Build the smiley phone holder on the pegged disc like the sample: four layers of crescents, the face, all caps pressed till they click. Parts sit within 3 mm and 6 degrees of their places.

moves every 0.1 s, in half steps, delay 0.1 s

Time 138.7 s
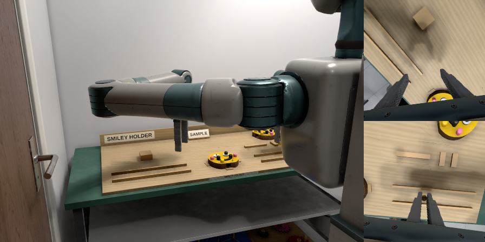C516 R600611547501600500598499521013e681527561 L495606528500600500525500597090e446542459

R347498425498508501500 L365496512e485496460
R348500424 L398500509
R348498424501506502500 L439496504
R356498426501506502500 L471496502
R374500436501506502500
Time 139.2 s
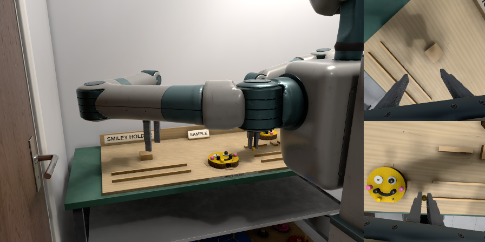C516 R568611532501600500599499517013e644528563 L469607530500600500525500597090e442542449

R401500448 L500498500
R435506467499504503500
R468512482
R489518493
R499518498501500502500
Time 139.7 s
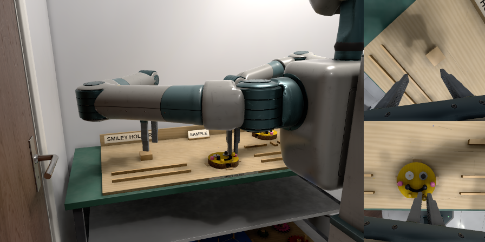C516 R548612522501600500599499514013e623530559 L467607530500600500525500597090e442542449

hold
hold
hold
hold
hold
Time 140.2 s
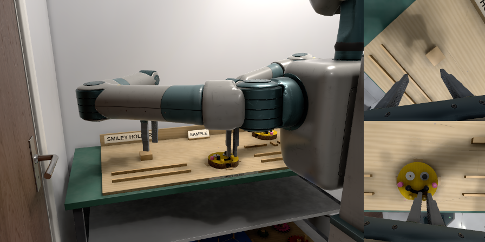C516 R548615522500600500599500514013e622532559 L467607530500600500525500597090e442542449

hold
hold
R506498499 L504496500
hold
hold
L504496500
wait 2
R502502499
R503506498
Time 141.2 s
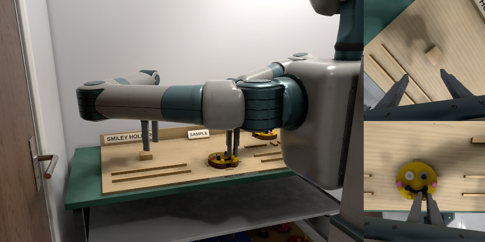C516 R548615522500600500599500514013e623532559 L468607531500600500525500597090e442542449

R503510498e497504499
R503512498
R503510498
hold
hold
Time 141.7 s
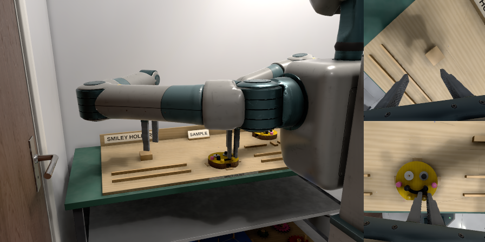C516 R548617522500600500599500514013e623532559 L468607530500600500525500597090e442542449

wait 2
R502506499
R502514499
R502522499
R502528499
hold
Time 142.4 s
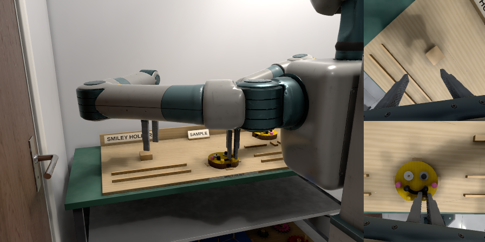C516 R548618522500600500599500514013e623533559 L468606530500600500525500597090e442542449

R502524499
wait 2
R502514499
R502506499500500500510
R503504498500500500507
hold
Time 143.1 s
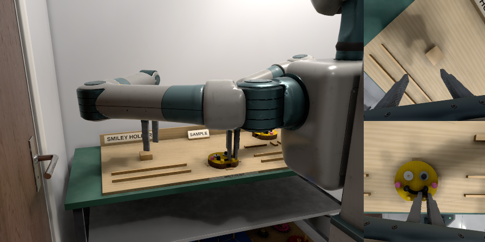C516 R548618522500600500599500514013e622534559 L468607530500600500525500597090e442542449

R506498499
R506494499
R504476500
R503452501500502500500
R507428507500506500500
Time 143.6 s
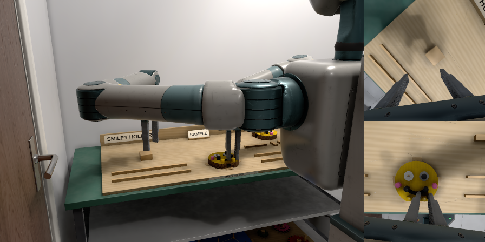C516 R548618522500600500599500514020e623533559 L468606531500600500525500597090e442542449

R514418519500516500500
R535436549500538500500e550456509
R555464579500560500505
R576486609500582500500
R587496627500596500500
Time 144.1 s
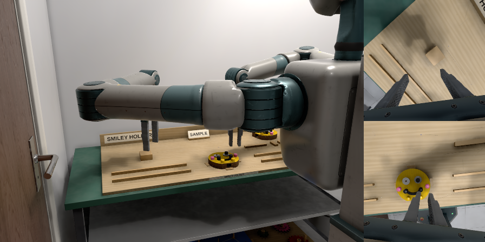C516 R552605528500600500600500496025e630525560 L467606530500600500525500597090e442542449

R593498638500602500500
R595498641500606500500e611498510
R595500641502606499500
R595498641502606499500
R595500641502606499500
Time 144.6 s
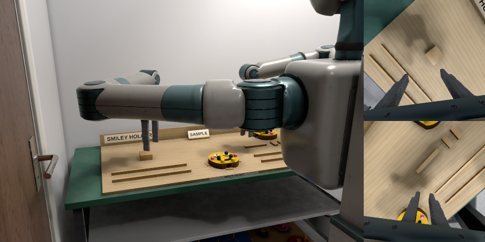C516 R570605556500600499573500432025e654524564 L468606531500600500525500597090e442542449

R598500642502606499500e577504495
R598500642502606499500e569504493
R595498641502606499500e552502494
R595498641502606499500
R595498641502604499500
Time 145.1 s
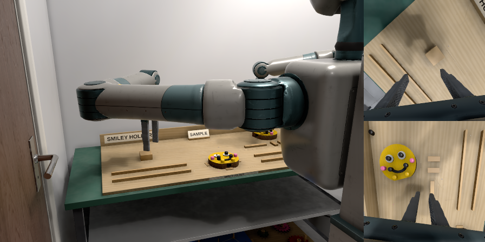C516 R589605586500600499506499400025e671525563 L468607531500600500525500597090e442542449

R595498641503604501500
R595498641503604501500e504514502
R595498641502606499500e486514504
R593498638502604499500e467516508
R586504630502598499500e451520509
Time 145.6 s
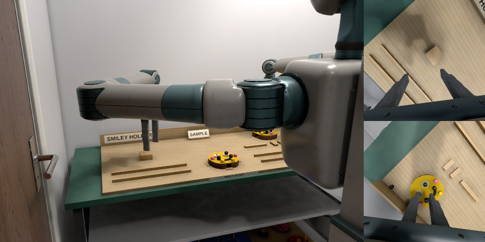C516 R608605615500600499436499423025e675527563 L468606531500600500525500597090e442541449

R577510615502588499500
R555516583503564498500
R536518551503540498500
R516514523
R507508507502508499500
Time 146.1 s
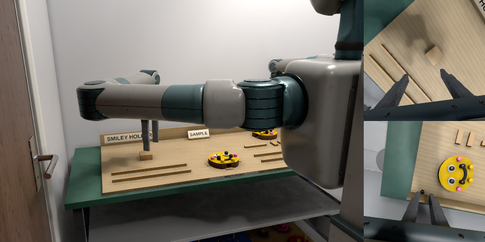C516 R623607637500600499405500470025e667531564 L468607531500600500525500597090e442542449

hold
hold
hold
hold
hold
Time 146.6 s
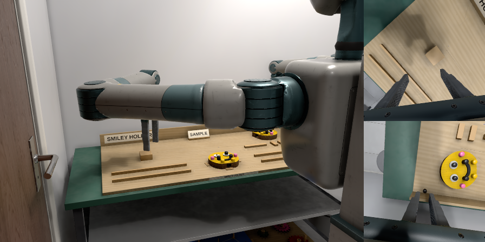C516 R623609638500600500404500474025e666532564 L468607531500600500525500597090e442542449

hold
R500496496
hold
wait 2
R501504495
R501510495
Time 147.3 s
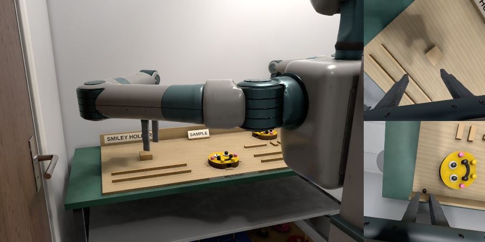C516 R623608638500600500404500473025e666532564 L468607531500600500525500597090e442542449

R501522495
R501532495
R501546497
R501556497
R501556497
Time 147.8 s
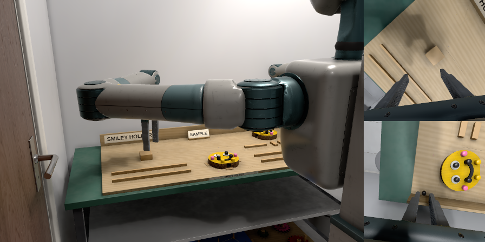C516 R623614638500600500404500473025e666535564 L468606531500600500525500597090e442542449

R501548497
R502536496
R502524496
hold
hold
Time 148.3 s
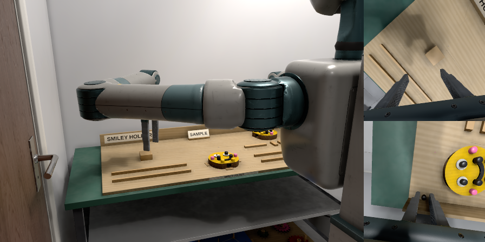C516 R623623638500600500404500473025e665541564 L468607531500600500525500597090e442542449

hold
R501498497501500502474
hold
hold
hold
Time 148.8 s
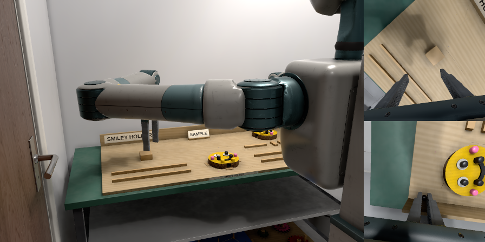C516 R623624638500600500404500473013e666541564 L468607531500600500525500597090e442542449

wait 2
R503494498
R503488498
R503476498
R501466497e488482500 Le501500506
R501454497
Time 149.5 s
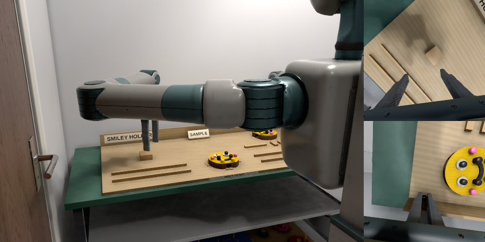C516 R623622638500600500404500473013e666540564 L468607531500600500525500597090e442542449

R501444497
R501438497
R502440496
R502446496
R502458496
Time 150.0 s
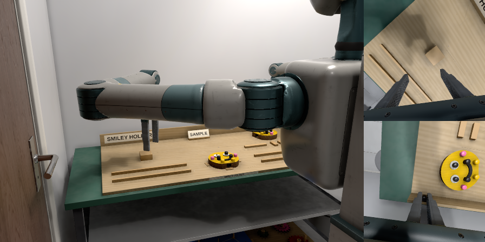C516 R623611638500600500404500473013e667534564 L468607531500600500525500597090e442541449

R499470494
R493482488500498500500
R474490465
R454496439500496500500e513486499
R428496408500494500500e517478497
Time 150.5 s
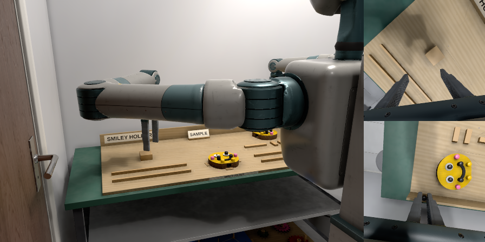C516 R620606635500600500404500473013e668531564 L468607531500600500525500597090e442541449

R409496385500492500500e510474497
R396498371498490501500e501482497
R393498366498490501500e484484500
R391498367498490501500e471484502
R393498366498490501500
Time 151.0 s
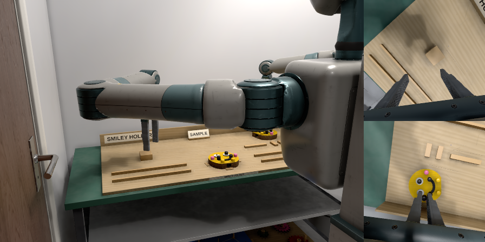C516 R601606612500600501406501467013e671526563 L468606530500600500525500597090e442541449

R393498366498492501500
R390498366498492501500
R390498366498492501500e425492504
R391498367498490501500e417490502
R393498366498490501500e407486498
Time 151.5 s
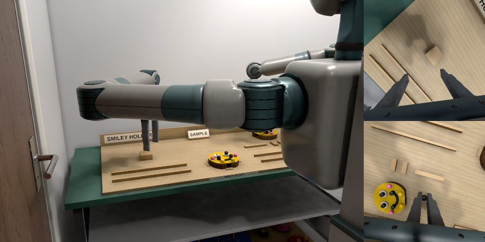C516 R579606585500600501408501461013e662523563 L468606531500600500525500597090e442541449

R393500366498490501500
R393500366498490501500
R394498368498490501500
R394498368498490501500e385498481
R395498370498492501500e381496474
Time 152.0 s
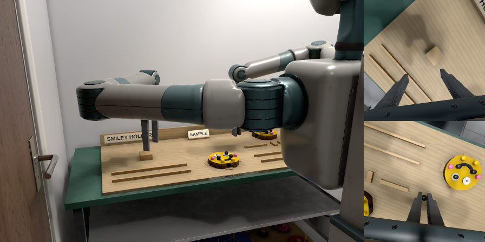C516 R556606558500600501411501455013e642520562 L468607530500600500525500597090e442541449

R397502373498492501500e380496468
R405510382501492502500e386508466
R427530407e408522472
R449548435501496502500e432538481
R474546465e460532489
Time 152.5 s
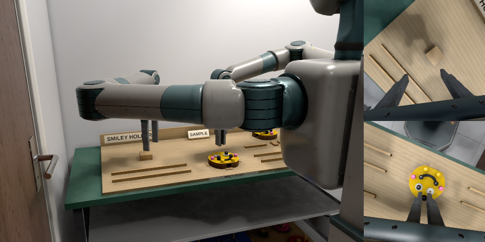C516 R537609534500600501413501450013e618520556 L467607530500600500525500597090e442541449

R491530485498498501500
hold
hold
hold
hold
hold
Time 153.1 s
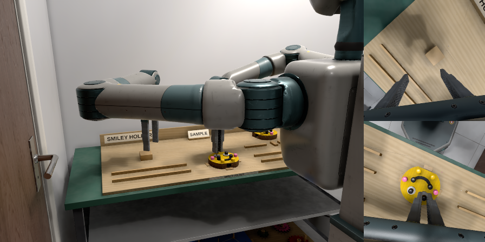C516 R535614531500600500414500449013e613524554 L468607530500600500525500597090e442541449

hold
R504500500
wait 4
R503502498
R503506498
R503510498
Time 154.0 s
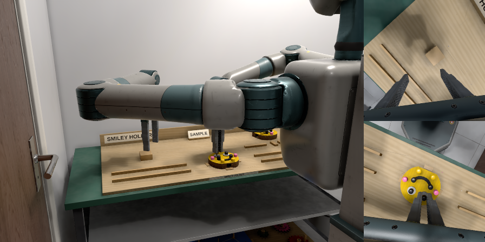C516 R535614531500600500414500449013e614524555 L468607531500600500525500597090e442541449

R503510498
R502508499
hold
hold
hold
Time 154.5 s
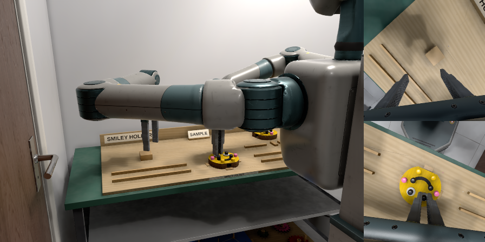C516 R535616531500600500414500449013e613526555 L468607530500600500525500597090e442541449

R503506501
R503514501
R503520498
R503526498
R503526498
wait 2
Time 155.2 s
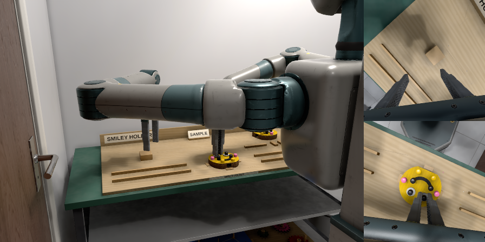C516 R535617531499600501414500449013e613526555 L468606530500600500525500597090e442541449

R503512498499500498510
R503504498499500498507
R503502498
R503488498
R505468497
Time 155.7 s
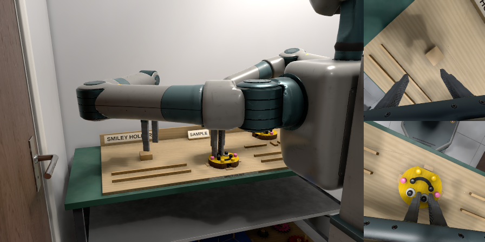C516 R535619531500600500414501449020e613527555 L467607531500600500525500597090e442542449

R511442498501500502540
R531410497501500502540
R561392496500500500540e563428511
R605404495498500501529e596430519
R637432491
